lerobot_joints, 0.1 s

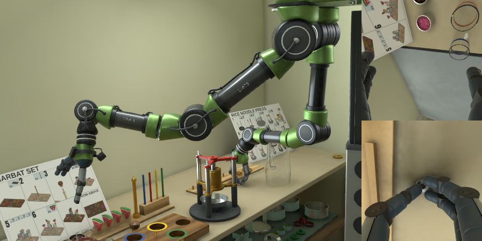R joints 27 -3 87 21 -48 147, 470 -390 21, 0 0 -100, -100 6 0, 2, tips 0 -8 145, 12 11 147, -12 11 147. L joints 20 45 58 -27 -101 -46, 728 505 275, 47 14 -87, -80 49 -35, 126, tips 0 75 145, 12 -74 147, -12 -74 147. Torso joints 752. Base. Camera -213 1584 744, 44 -88 -20, -90 -43 -5
{"right_j1.pos": 27.5, "right_j2.pos": -2.7, "right_j3.pos": 86.8, "right_j4.pos": 20.6, "right_j5.pos": -48.3, "right_j6.pos": 147.1, "right_grip.pos": 1, "right_thumb_x.pos": 0.0, "right_thumb_y.pos": -8.2, "right_thumb_z.pos": 144.9, "right_index_x.pos": 11.5, "right_index_y.pos": 10.6, "right_index_z.pos": 146.7, "right_middle_x.pos": -11.5, "right_middle_y.pos": 10.6, "right_middle_z.pos": 146.5, "left_j1.pos": 20.1, "left_j2.pos": 45.3, "left_j3.pos": 57.6, "left_j4.pos": -27.3, "left_j5.pos": -101.3, "left_j6.pos": -46.3, "left_grip.pos": 100, "left_thumb_x.pos": 0.0, "left_thumb_y.pos": 75.2, "left_thumb_z.pos": 145.4, "left_index_x.pos": 11.5, "left_index_y.pos": -74.1, "left_index_z.pos": 146.5, "left_middle_x.pos": -11.5, "left_middle_y.pos": -74.1, "left_middle_z.pos": 146.5, "t1.pos": 752.3, "forward.pos": 0.0, "left.pos": 0.0, "turn_left.pos": 0.0}

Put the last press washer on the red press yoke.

{"right_j1.pos": 27.6, "right_j2.pos": -3.4, "right_j3.pos": 92.2, "right_j4.pos": 20.4, "right_j5.pos": -53.3, "right_j6.pos": 147.2, "right_grip.pos": 0, "right_thumb_x.pos": 0.0, "right_thumb_y.pos": 11.0, "right_thumb_z.pos": 134.4, "right_index_x.pos": 11.5, "right_index_y.pos": -6.1, "right_index_z.pos": 138.9, "right_middle_x.pos": -11.5, "right_middle_y.pos": -6.2, "right_middle_z.pos": 138.7, "left_j1.pos": 20.1, "left_j2.pos": 45.2, "left_j3.pos": 57.7, "left_j4.pos": -27.3, "left_j5.pos": -101.4, "left_j6.pos": -46.4, "left_grip.pos": 100, "left_thumb_x.pos": 0.0, "left_thumb_y.pos": 75.2, "left_thumb_z.pos": 145.4, "left_index_x.pos": 11.5, "left_index_y.pos": -74.1, "left_index_z.pos": 146.5, "left_middle_x.pos": -11.5, "left_middle_y.pos": -74.1, "left_middle_z.pos": 146.5, "t1.pos": 752.4, "forward.pos": 0.0, "left.pos": 0.0, "turn_left.pos": 0.0}
